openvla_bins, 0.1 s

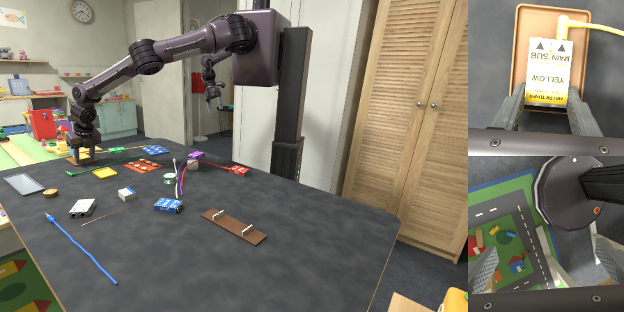R -112 -280 1543, 19 98 6, 59 -7 -80, 110. L -615 9 1053, -28 82 50, 63 -24 74, 44. Base. Camera 402, 3 -94 -33

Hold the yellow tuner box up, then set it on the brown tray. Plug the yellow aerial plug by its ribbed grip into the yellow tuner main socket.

128 128 128 128 128 128 254 128 128 128 128 128 128 126 128 128 128
